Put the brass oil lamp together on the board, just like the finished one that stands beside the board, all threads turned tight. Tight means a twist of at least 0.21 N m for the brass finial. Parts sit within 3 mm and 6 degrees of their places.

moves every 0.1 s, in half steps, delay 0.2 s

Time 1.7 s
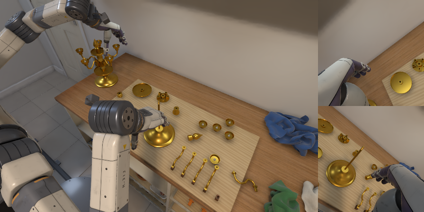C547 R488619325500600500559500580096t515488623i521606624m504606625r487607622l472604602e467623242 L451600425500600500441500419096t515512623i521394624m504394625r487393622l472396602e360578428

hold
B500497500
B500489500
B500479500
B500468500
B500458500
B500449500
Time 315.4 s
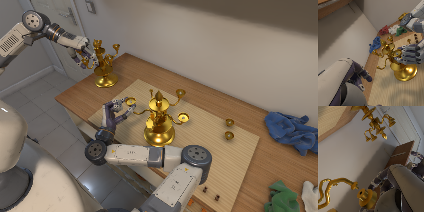C547 R468628366576477561437502578023t515520624i516572626m506545563r490542556l478542551e526638306 L428604399529595495406530516033t515486625i515420626m506456574r490460565l479461560e329604373

hold
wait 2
R500500500
R498504501499500498500
R497508502
R498510504497500499500
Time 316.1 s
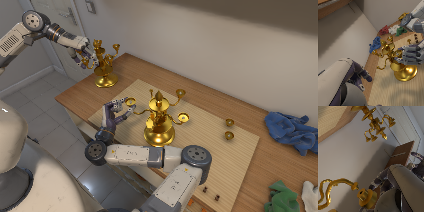C547 R468628366575477562437503578023t516520624i515571625m506545563r490543556l478542551e526638306 L428604399529595495406530516033t515486625i515420626m506456574r490460565l479461560e329604373

R499510503
R498510501
R500510500
R500510500
R500510500e499518491
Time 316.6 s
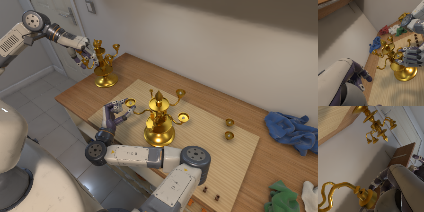C547 R467631367575478562437504578023t516520624i515571625m506545563r490543556l478542551e526640306 L428604399529595495406530516033t515486625i515420626m506456574r490460565l479461560e329604373

R500508500e497526488
R500508500e498524489
Re500512496
R500502500
hold
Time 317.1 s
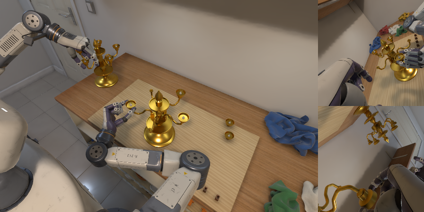C547 R467633367575478562437504578023t516520624i515571625m506545563r490543556l478542551e525644304 L428604399529595495406530516033t515486625i515420626m506456574r490460565l479461560e329604373

hold
Rt500510498i501490498
Rt500502500i500498500
Rt500498500i500502500
Rt500496500i500504500
Rt500493500i500508500m500499502r500499501l500499501
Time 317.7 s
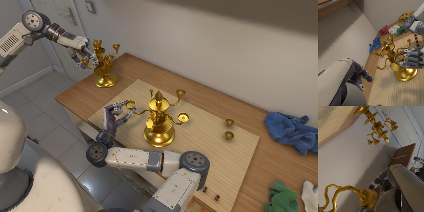C547 R467633367575478562437504578026t515518624i515573626m506545563r490543556l478542551e525644304 L428604399529595495406530516033t515486625i515420626m506456574r490460565l479461560e329604373

Rt500495500m500499505r500498504
Rt500498500i500504500m500498507r500499503l501498505
Rm500499507r500499507l501499503
Ri500499500m500500506l501499505
Rr500499505l500499504
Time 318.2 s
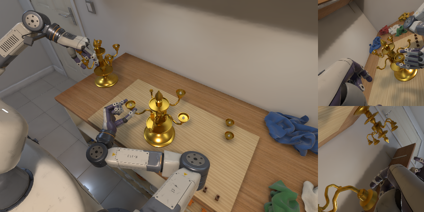C547 R467633367575478562437504578034t515513624i515581626m506543569r490541560l478540554e525644304 L428604399529595495406530516033t515486625i515420626m506456574r490460565l479461560e329604373

Rr500500502l500499504
Rr500500501
hold
R499500498t500497500i500504500
R486500488t500486500i500514500e487520498
R473500474498500501500e470540497
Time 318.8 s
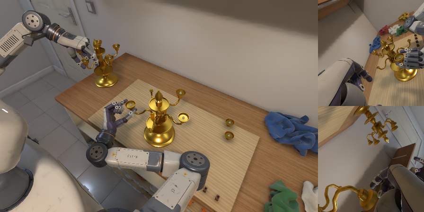C547 R467633367575478562437504578034t515513624i515580626m506543574r490540566l478539560e525644304 L428604399529595495406530516033t515486625i515420626m506456574r490460565l479461560e329604373

R489472474493502509500e478528499
R525434483487504517500
R552408494483506522500
R563404497482506525500e520460509
R570406500480506526500e528450509
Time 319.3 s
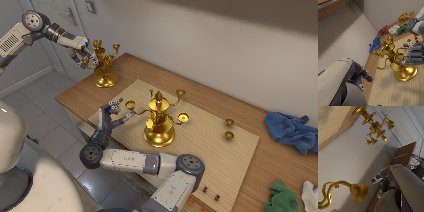C547 R468625362578488562438504579054t515499624i515594626m506543574r490540566l478539560e523647304 L427604399530595495406530516033t515486625i515420626m506456574r490460565l479461560e329604373

R576412499480506526500e530450503
R584424501481506527500e537452492
R593436500481506527500e556438476
R605450500481506527500e562450460
R611464499482506529500e556476453
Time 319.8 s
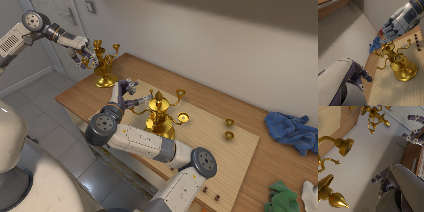C547 R487604362580517557441504581055t515499624i515594626m506543574r490540566l478539560e532634303 L427604399530595495406530516033t515486625i515420626m506456574r490460565l479461560e329604373

R612480500482506529500
R612488500483506526500
R613494502483506526500
R615498501483504526500
R615500501484506528500
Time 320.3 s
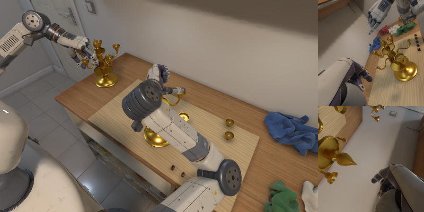C547 R516598362576544548445503583055t515499624i515594626m506543574r490540566l478539560e544631291 L428604399530595495406530516033t515486625i515420626m506456574r490460565l479461560e329604373

R615504501484506528500
R613516502484506528500
R610526502482506529500
R603542501483506531500
R599554501483506534500
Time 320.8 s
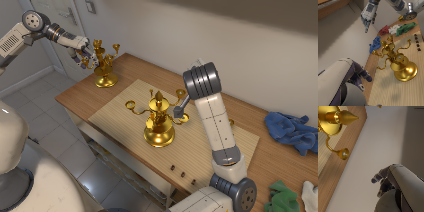C547 R544601362563568537448502586055t515499624i515594626m506543574r490540566l478539560e549631283 L428604399530595495406530516033t515486625i515420626m506456574r490460565l479461560e329604373

R588570503483506531500
R578580502483506531500
R567590502485508530500
R557596501487506529500
R549600501487506529500
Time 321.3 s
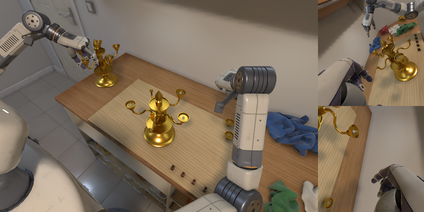C547 R567619362541588521452501588055t515499624i515594626m506543574r490540566l478539560e550635278 L428604399529595495406530516033t515486625i515420626m506456574r490460565l479461560e329604373

R545602501487506529500
R541604503486506527500
R541606503488506526500
R541602503488506526500
R540596501489504525500
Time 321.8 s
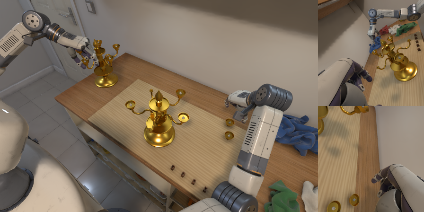C547 R578645362518598508457500590055t515499624i515594626m506543574r490540566l478539560e549640278 L428604399529595495406530516033t515486625i515420626m506456574r490460565l479461560e329604373

R532576502491504520500
R522552501494502513500
R510526501497502507500
R504510500
hold
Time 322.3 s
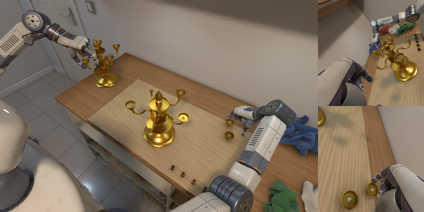C547 R586665362500600500460500591055t515499624i515594626m506543574r490540566l478539560e547637283 L428604399529595495406530516033t515486625i515420626m506456574r490460565l479461560e329604373

hold
hold
R490510494t500505500i500497500
R479522489
R476532487t500505500i500497500
R479534489t500505500i500497500
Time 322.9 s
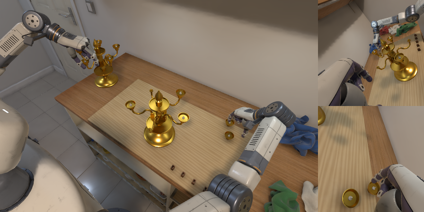C547 R585667361500600500460500592051t515502624i515592626m506543574r490540566l478539560e547641280 L428604399529595495406530516033t515486625i515420626m506456574r490460565l479461560e329604373

R487536494t500505500
R493536497t500505500i500497500
R500530500t500504500i500497500
R500526500t500504500i500497500
R500516500t500504500i500497500
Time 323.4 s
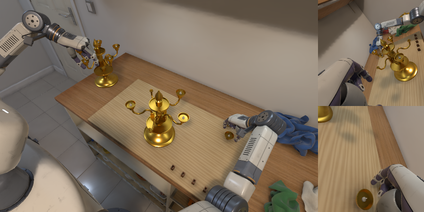C547 R581676359500600500460500592041t515510624i515587626m506543574r490540566l478539560e545647277 L428604399529595495406530516033t515486625i515420626m506456574r490460565l479461560e329604373

Rt500504500i500497500
Ri500497500
Rt500503500i500496500
Rt500503500
Rt500498500i500496500
Ri500495500
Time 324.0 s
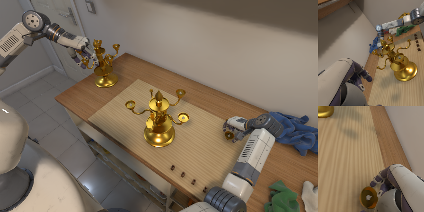C547 R581678359500600500460500592031t514516624i515581626m506543574r490540566l478539560e545648277 L428604399529595495406530516033t515486625i515420626m506456574r490460565l479461560e329604373

Ri500494500
Ri500494500
Ri500494500
Rt501504500i501496499
Rt501510499i501492498m500500498r500500498l501501498
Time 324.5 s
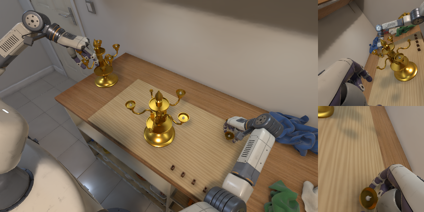C547 R581678359500600500460500592030t514513624i515573626m506543574r490540566l478539560e545648277 L428604399529595495406530516033t515486625i515420626m506456574r490460565l479461560e329604373

Rt501514498i501489497m500500497r500500497
Rt501513498i501488497m500500497r500500497l501501497
Ri501487497m500500497r500500497
Rt500512498m500500497r500500497l500500498
Rm500500497r500500497l500500498
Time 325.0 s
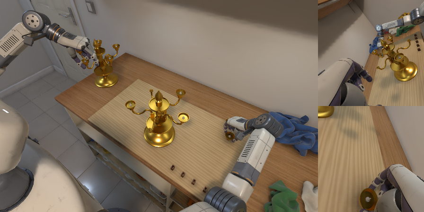C547 R581678359500600500460500592025t515517624i515570625m506543570r490540562l479540556e545648277 L428604399529595495406530516033t515486625i515420626m506456574r490460565l479461560e329604373

Rt500510499i501490498m500500497r500500497l500500498
R500498500t500505500i501495500m500500497r500501497l500501498
R499482498m500501498l500501498
R496460498r500502499
R478440487i501494499
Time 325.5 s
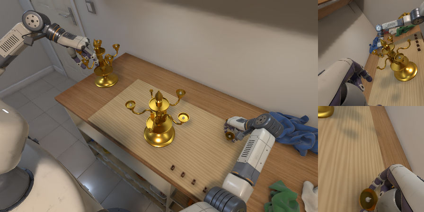C547 R581677359500600500460500592026t515517624i515571626m506544565r490541558l478541553e545648277 L428604399529595495406530516033t515486625i515420626m506456574r490460565l479461560e329604373

R454432474502500499500
R434430463m500500501r500500501l501500501
R426428458t501508499i501492498
R425426456t501509499i501491498m500500499r500500499l500500499
R425428456t501511499i501490498m500500498
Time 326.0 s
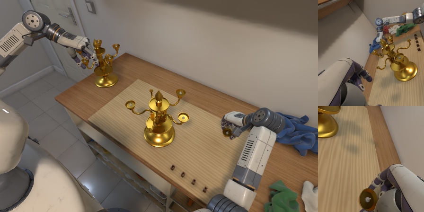C547 R569660353501600501460500592026t515516624i515570625m506544566r490542559l479541553e546651270 L428604399530595495406530516033t515486625i515420626m506456574r490460565l479461560e329604373

R426428458501500502500t500512498i501489497r500501498l500501498e516490465
R424428459t500513498i501488497m500501498e527472456
R423426457e533458454
R423428457t501513498e530456461
R421432461501500502500r499500499e528452469
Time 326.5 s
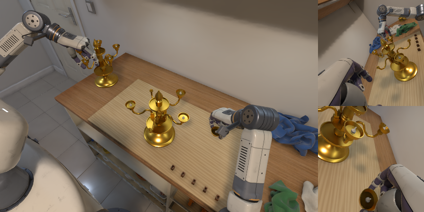C547 R548640341502600502460499592026t514517624i515570625m506545563r490543556l478542551e551647260 L428604399529595495406530516033t515486625i515420626m506456574r490460565l479461560e329604373

R417434466e522456482
R409440473e519454493
R403450481e512462512
R395466493500500500500
R391480505
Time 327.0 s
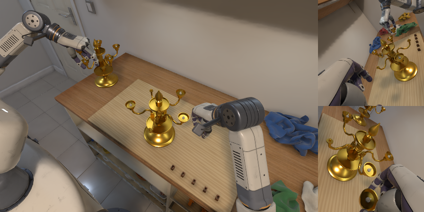C547 R528626334502600503460498592026t515517624i515570625m506545563r490543556l478542551e556636257 L428604399529595495406530516033t515486625i515420626m506456574r490460565l479461560e329604373

R390492515
R390498522503498501500t501512498i502489498e489480560
R395504523t501511498i502490498e491474555
R401506522i501490498
R426510516t501511498i501488497
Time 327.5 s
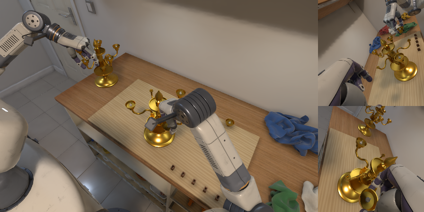C547 R498624338502600504460497591026t515517624i516570625m506545563r490543556l478542551e554631272 L428604399529595495406530516033t515486625i515420626m506456574r490460565l479461560e329604373

R453516512t501509499i501491498
R481516504t501507499i501492498
R496508500t500505500i500495499m500499501r500500501l500500501
Rm500499502l500499501
Rm500499502r500500502l501499502
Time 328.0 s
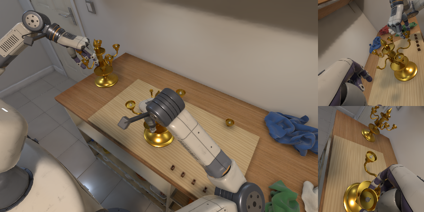C547 R489627340502600504460497591026t515516624i516570625m506545563r490543556l478542551e551631279 L428604399529595495406530516033t515486625i515420626m506456574r490460565l479461560e329604373

Rm500500502
hold
hold
R500500500
R498502501498500501500
R498502504
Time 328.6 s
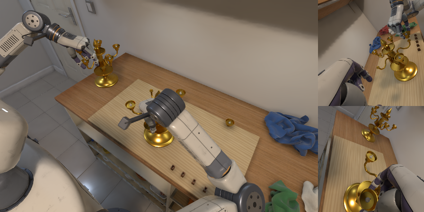C547 R489627340502600504460497591026t515516625i515570625m506545566r490543558l479541553e551631279 L428604399529595495406530516033t515486625i515420626m506456574r490460565l479461560e329604373

R498504504496500500500
R498502504
R495504503496500500500
R497504502
R498508501498500501500
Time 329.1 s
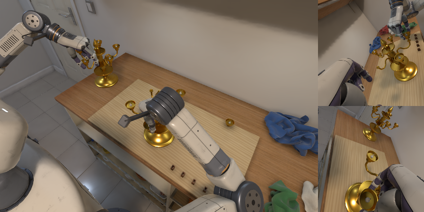C547 R488628340501600501460499592026t515516625i515570625m506545566r490543558l479541553e550631280 L428604399529595495406530516033t515486625i515420626m506456574r490460565l479461560e329604373

R501510502
R500510500
R500510500
R500512500
R500510500
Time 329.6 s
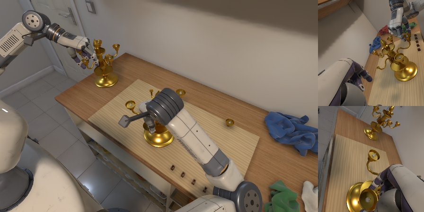C547 R488630341501600500460500592026t515516625i515570625m506545566r490543558l479541553e550633280 L428604399529595495406530516033t515486625i515420626m506456574r490460565l479461560e329604373

hold
R500502500
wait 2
R500500500t500507499r500499500
Ri501494499
hold
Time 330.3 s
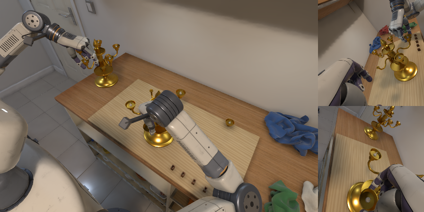C547 R488631341501600500460500592026t515516625i515570625m506545566r490542558l479541553e550633279 L428604399529595495406530516033t515486625i515420626m506456574r490460565l479461560e329604373

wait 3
Rt500504499i500496499
Rt500501500i500499500
Rt500499500i500502500
Rt500497500i500504500
Rt500494500i500509500m500500501r500500501l500500501
Rt500494500i500509500m500499504r500499504
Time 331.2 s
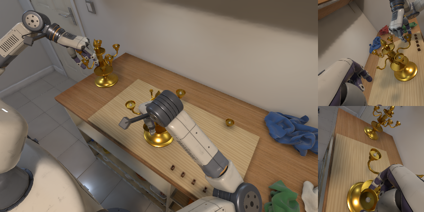C547 R488631341501600500460500592028t514515624i515572625m506545566r490542558l479541553e550633279 L428604399529595495406530516033t515486625i515420626m506456574r490460565l479461560e329604373

Rt500499500m500500506r500499505l500499502
Rt501501500i500502500m500500506r500499505
Rm500500504r500499503l501498503
Rr500500502l501499503
Rt500501500
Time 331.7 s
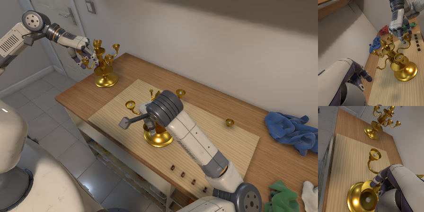C547 R488631341501600500460500592037t515511624i515581625m506544572r490540564l478540555e550633279 L428604399529595495406530516033t515486625i515420626m506456574r490460565l479461560e329604373

Rm500500501r500500501l500500502
hold
Rt500498500i500503500
R500482500t500487500i500513500
R504460502
R529452513500504500500l500500501
R564462525500508500500
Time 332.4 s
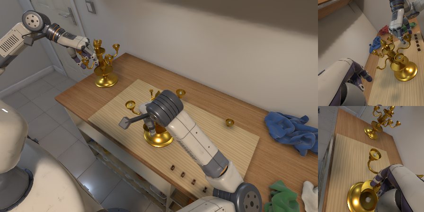C547 R488629341501600500460500592048t515504625i515590626m506544574r490540566l479539559e550631281 L428604399529595495406530516033t515486625i515420626m506456574r490460565l479461560e329604373

R595476534500512500500
R609488538500514500500
R611498538500516500500
R610506539500516500500
R607516539500514500500
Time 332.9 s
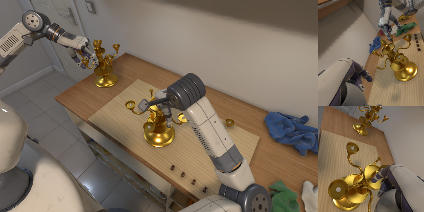C547 R508622348501600500468500595055t515499624i515594625m506544574r490540566l478539560e554627275 L428604399529595495406530516033t515486625i515420626m506456574r490460565l479461560e329604373

R607526539500514500500
R603540536502516499500
R599550534502516499500
R597558533502516499500
R593560535499514498500
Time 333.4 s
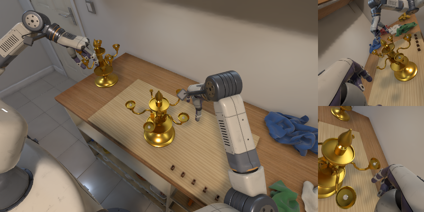C547 R535628358500600500481500598055t515499624i515594625m506544574r490540566l478539560e555629271 L428604399529595495406530516033t515486625i515420626m506456574r490460565l479461560e329604373

R593562535499514498500
R592562536502514499500
R592564533502514499500
R592564533502516499500
R591562534502516499500
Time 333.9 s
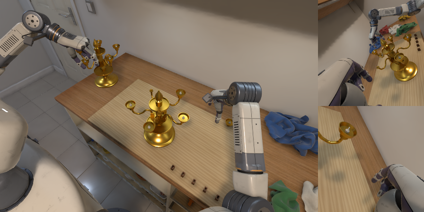C547 R562645367500600499495501600055t515499624i515594625m506544574r490540566l478539560e554633272 L428604399529595495406530516033t515486625i515420626m506456574r490460565l479461560e329604373

R592562536502514499500
R589560535502514499500
R585556533501514497500
R569546526501512497500
R549532520501508497500
